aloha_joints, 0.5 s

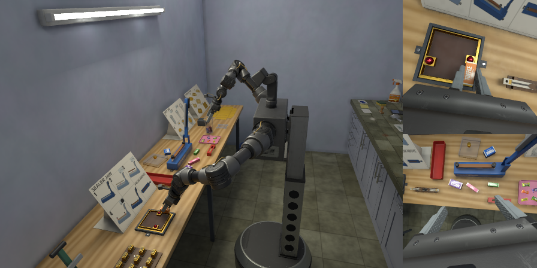R joints 132 27 -102 128 -71 5 -3, 489 -137 366, 46 13 -88, 28 -96 0, 110. L joints 79 70 -100 97 -40 -19 -70, 575 506 66, 53 1 -85, 1 -100 0, 23. Torso joints 762. Base. Camera -58 1616 1076, 30 -86 -41, -95 -30 -6
[1.375, 1.216, -1.746, 1.685, -0.691, -0.339, -1.227, 0.21, 2.295, 0.475, -1.775, 2.239, -1.234, 0.085, -0.053, 1.00, 0.762, 0.000, 0.000, 0.000]

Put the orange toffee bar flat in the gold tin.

[1.343, 1.210, -1.752, 1.673, -0.647, -0.353, -1.238, 0.12, 2.296, 0.475, -1.775, 2.239, -1.234, 0.085, -0.052, 1.00, 0.762, 0.000, 0.000, 0.000]
